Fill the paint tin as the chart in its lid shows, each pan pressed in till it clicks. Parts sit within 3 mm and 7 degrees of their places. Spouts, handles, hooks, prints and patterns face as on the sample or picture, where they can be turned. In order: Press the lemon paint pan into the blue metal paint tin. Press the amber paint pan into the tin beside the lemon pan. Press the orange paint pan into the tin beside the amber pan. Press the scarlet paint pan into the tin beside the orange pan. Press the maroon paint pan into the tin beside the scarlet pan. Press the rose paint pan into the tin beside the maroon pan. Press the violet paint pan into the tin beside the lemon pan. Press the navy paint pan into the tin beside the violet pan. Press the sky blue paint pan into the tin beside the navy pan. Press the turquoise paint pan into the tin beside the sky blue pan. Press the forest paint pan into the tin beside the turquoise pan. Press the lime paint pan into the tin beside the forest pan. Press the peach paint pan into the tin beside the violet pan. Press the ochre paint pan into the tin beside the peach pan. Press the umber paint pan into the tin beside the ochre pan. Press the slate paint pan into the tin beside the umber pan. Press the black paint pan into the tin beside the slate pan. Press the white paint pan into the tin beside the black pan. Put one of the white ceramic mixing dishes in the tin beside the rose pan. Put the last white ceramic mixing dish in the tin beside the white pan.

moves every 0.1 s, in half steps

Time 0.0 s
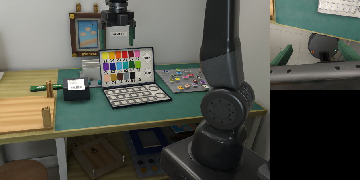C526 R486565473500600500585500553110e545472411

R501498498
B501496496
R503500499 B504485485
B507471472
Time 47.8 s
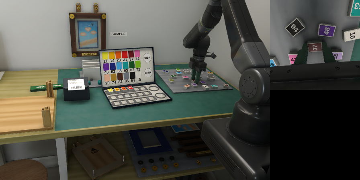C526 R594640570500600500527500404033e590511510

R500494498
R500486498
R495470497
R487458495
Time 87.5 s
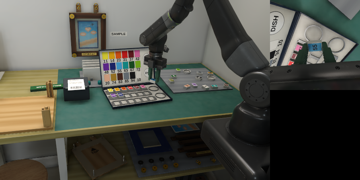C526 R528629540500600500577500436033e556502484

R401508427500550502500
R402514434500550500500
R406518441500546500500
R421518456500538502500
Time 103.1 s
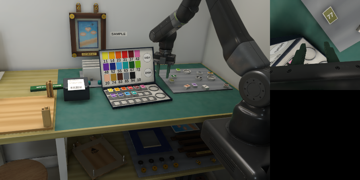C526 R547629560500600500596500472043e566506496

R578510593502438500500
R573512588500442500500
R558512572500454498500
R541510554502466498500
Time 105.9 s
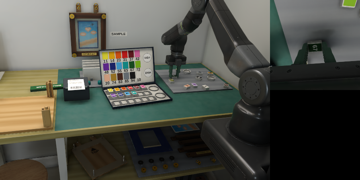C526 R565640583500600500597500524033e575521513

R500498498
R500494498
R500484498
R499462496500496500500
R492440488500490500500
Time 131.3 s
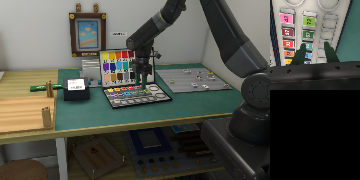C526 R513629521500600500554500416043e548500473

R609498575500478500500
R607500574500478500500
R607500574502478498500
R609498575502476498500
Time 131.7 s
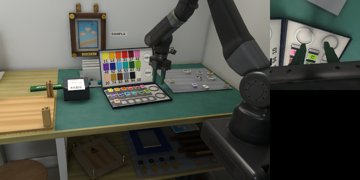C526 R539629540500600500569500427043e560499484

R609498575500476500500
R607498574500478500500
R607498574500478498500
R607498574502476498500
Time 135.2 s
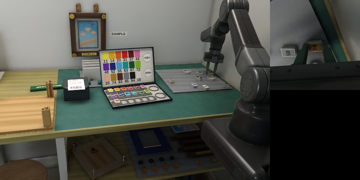C526 R626640603500600500599500485033e609533525

R498498498500500500467
hold
R500492498
R498484498
R495470495
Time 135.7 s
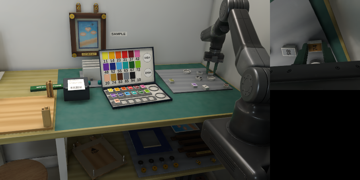C526 R626638603500600500599500485033e609532525

R488458489500502500500
R474456478500506500500
R454464466500510500500
R431478448500516500500
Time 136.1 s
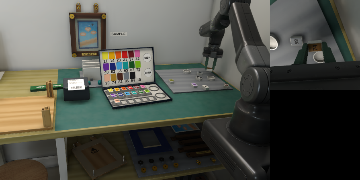C526 R622631600500600500598500482033e606523520

R414490434498520500500
R405496428498522500500
R402498425500522500500
R400500423500522500500
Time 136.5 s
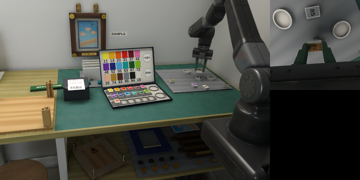C526 R603629586500600500594500467033e595512511

R400498423500522502500
R402498425500522502500
R402498425500524500500
R400500425500524500500
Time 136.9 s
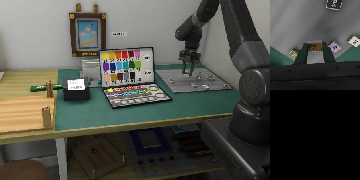C526 R581629569500600500587500451033e582504502

R400498425500522502500
R402498425500522502500
R402500423498524500500
R402498423498524500500
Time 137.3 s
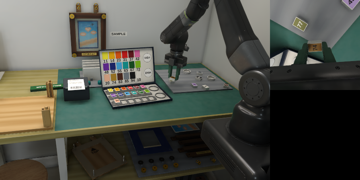C526 R556629551501600500576500435033e570500492

R402498425500522502500
R404498426500522502500
R404498426500524502500
R402498425500524502500
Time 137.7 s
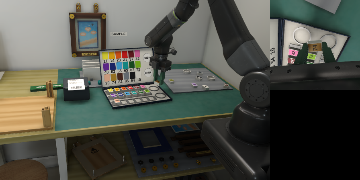C526 R537629537501600500565500424033e559498482

R402500425500522500500
R402504425500522500500
R404508426500522502500
R407514427500522502500
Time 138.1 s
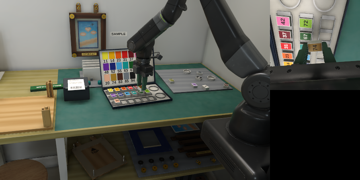C526 R514630520501600500551500414033e547500471

R414518432500522502500
R428518445500518502500
R450516458500512500500
R471510475500508500500
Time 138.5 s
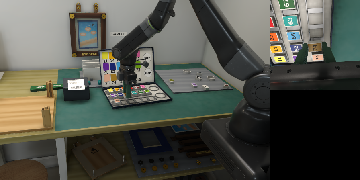C526 R495635506501600500537500407033e537504464

R486502489
R497500495
hold
hold
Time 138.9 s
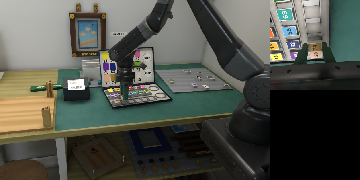C526 R493636504500600500535500406033e536505464

hold
hold
hold
R506498501
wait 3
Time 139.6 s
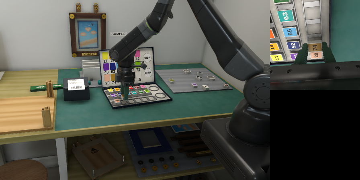C526 R494636505500600500535500406033e536505464

R502502498
R502508498
R502514498
R502514498
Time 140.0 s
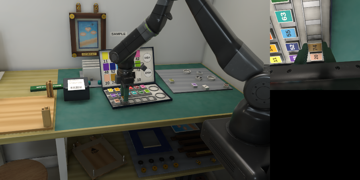C526 R494638505501600500535500406033e535506464

R502514498
R502514498
R502516498
R502518498
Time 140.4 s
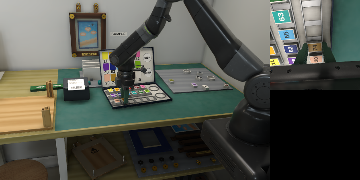C526 R494640505500600500535500406033e534508465

R502526498
R502532498
R502534498
hold
hold
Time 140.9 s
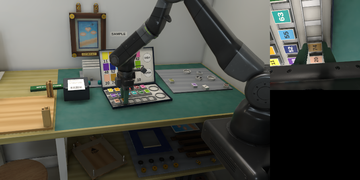C526 R494641505500600500535500406033e534509465

R502516498
R502502498500500500510
R502498498
hold
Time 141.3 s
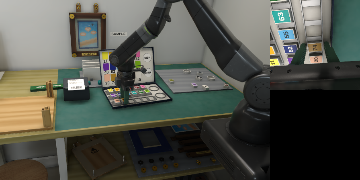C526 R494641505500600500535500406043e534508465

hold
hold
R502492500
R504484501
R506468501500502500500
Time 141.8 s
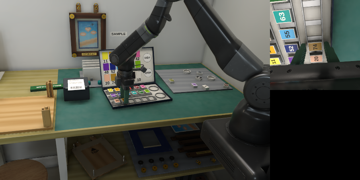C526 R494639505500600500535500406043e535507465

R514456503
R533454509500506500500
R557462519500510500500
R581478530500514500500
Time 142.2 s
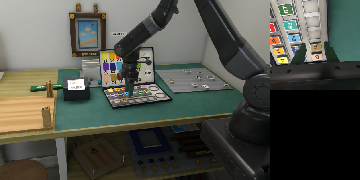C526 R501630507500600500531500405043e542500464

R600492538500516500500
R611498543500518500500
R617498544500520500500
R619498544500520500500
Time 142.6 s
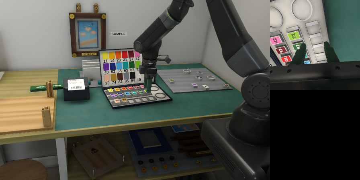C526 R524629517500600500518500402043e554495471

R619500544500520500500
R619498546500520498500
R619498546500520498500
R619500544500520500500
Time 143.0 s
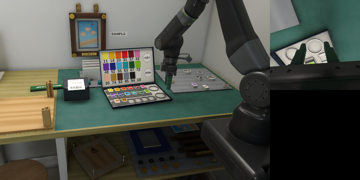C526 R547629526500600500504500400043e567493480

R619500544502520500500
R619498544502520498500
R617498544500520498500
R617498546500520498500
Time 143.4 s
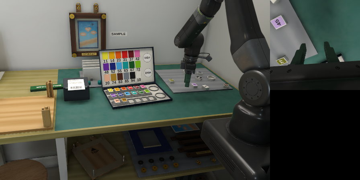C526 R577629537500600500487500401043e581492488

R617498546500520498500
R617498544500520498500
R617500546500520500500
R617502546500520500500
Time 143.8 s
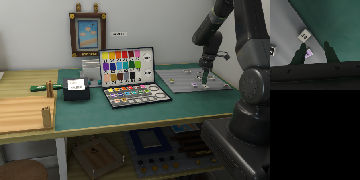C526 R603629547499600500471499404043e596494495

R617504544500520498500
R614510541500518498500
R606512539502518498500
R585512533502514498500
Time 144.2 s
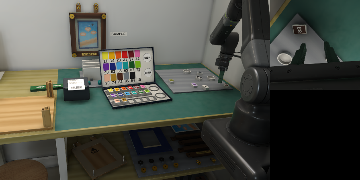C526 R628631557500600500458500409043e610500502

R562510524500510498500
R536506514500506498500
R515502505
R504498501500502500500
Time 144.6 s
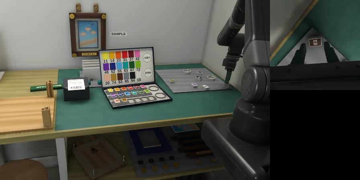C526 R637633561500600500453500412043e615503505

R500498498
hold
hold
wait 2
R497498497
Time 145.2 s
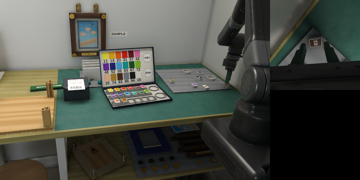C526 R637633561500600500453500412043e616503505

R495498497
hold
hold
hold
R500508498
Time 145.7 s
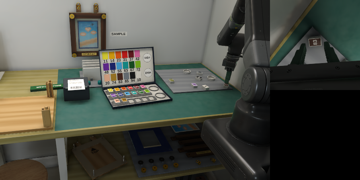C526 R637633561500600500453500412043e615503505

R501516496500498500500
R501524496
R498526498
R498520498
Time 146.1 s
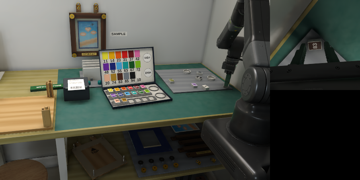C526 R637638560500600499453499412043e616506508

R498510498502500500460
R500504498502500500460
R500500498500500500460
hold
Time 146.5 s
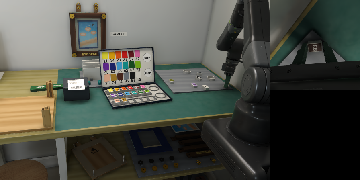C526 R637640560500600500453500412033e616507508

R498498498500500498490
R498500498500500498490
R498498500500500500490
R498494500
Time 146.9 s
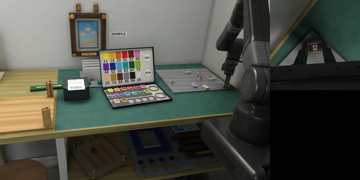C526 R637640560500600500453500412033e616507508

R498486498
R495470495500498500500
R487456493
R468456485500494500500
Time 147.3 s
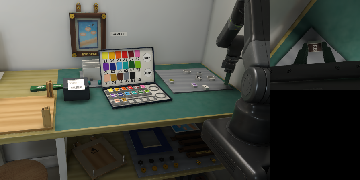C526 R636634560500600500454500411033e615503505

R443466477500490500500
R415480467500486500500
R396490459500482500500
R385496453500478500500
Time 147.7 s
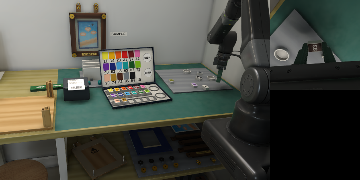C526 R619629553500600500464500407033e605497499

R380500449500478500500
R378500451500478502500
R378498451500478502500
R378498451500478502500
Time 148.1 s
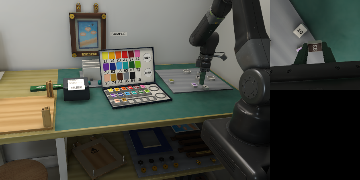C526 R592629543501600500480500402033e589493492

R378498451500478502500
R380500451500478502500
R380500451500480500500
R380498451500480500500
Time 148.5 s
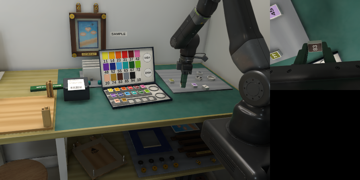C526 R565629532501600500497500400033e574492484

R380498451500478502500
R379498453500478502500
R379500453500478502500
R380504451500478502500
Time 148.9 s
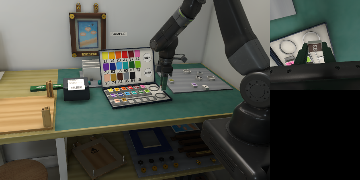C526 R541629523501600500511500401033e560494475

R380508451500478502500
R383514454500478502500
R393518456500480502500
R412518464500484502500
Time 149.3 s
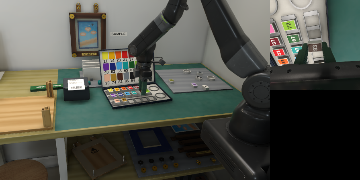C526 R512633512500600500529500404033e546499468

R436516474500488500500
R462510486
R483504494500498502500
R497500497
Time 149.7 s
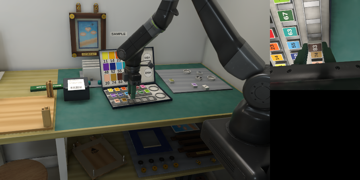C526 R502635508500600500535500406033e540503466

hold
R502498498
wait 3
R504498499
R506498499
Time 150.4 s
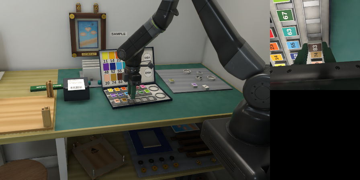C526 R502636508500600500535500406033e540503466

hold
hold
hold
R502504498
R502510498
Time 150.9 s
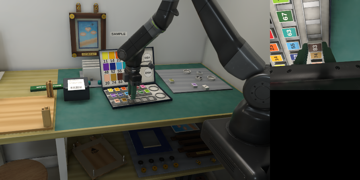C526 R503636508500600500535500406033e540503466

R502512500
R502514500
R502514498
R502514498
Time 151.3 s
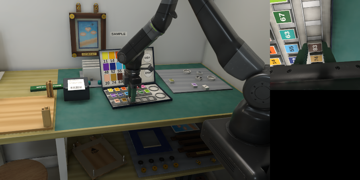C526 R503640508500600500535500406033e539505467

R502516498
R502518498
R502526498
R502534498
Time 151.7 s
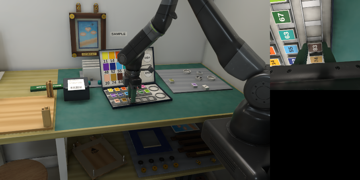C526 R503641508500600500535500406033e538506468

R502534498
hold
hold
R502516498
R502502498500500498510
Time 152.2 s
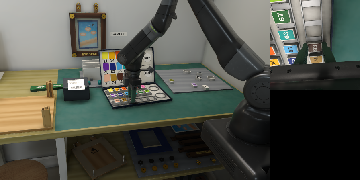C526 R502641508500600500535500406033e538506468

R502500498
R502498498500500500500
hold
hold
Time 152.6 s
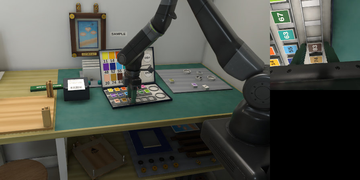C526 R502641508500600500535500406043e538506468

R502492500
R504484501
R506468501500498500500
R513456507
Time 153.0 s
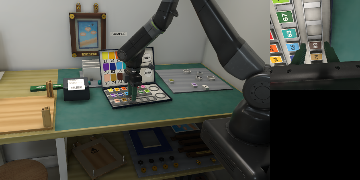C526 R503636508500600500536500407043e540504467

R528456520500494500500
R545464538500488500500
R567478558500484500500
R585490572500480500500
